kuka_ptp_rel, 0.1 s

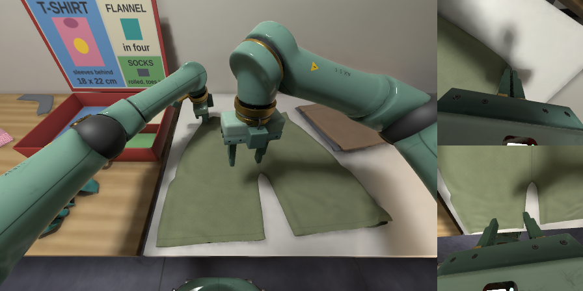R joints 98 23 -72 113 -134 136 32, 419 -63 148, -10 -1 -99, 15 -99 -1, 53. L joints 89 4 -67 47 88 -95 -16, 709 55 30, 24 -11 -96, 97 12 23, 4. Torso joints 200. Base. Head 0 50. Camera 207 0 448, 64 0 -76, 0 -100 0

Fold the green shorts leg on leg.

R: PTP_REL {A1 -0.41, A2 -2.08, A3 -0.64, A4 -0.11, A5 1.17, A6 -1.92, A7 4.00}
R: GRIP(52.6)
L: PTP_REL {A1 -0.61, A2 0.95, A3 -0.43, A4 2.38, A5 -1.55, A6 1.00, A7 3.27}
L: GRIP(5.0)
SET_torso({t1 0.9})
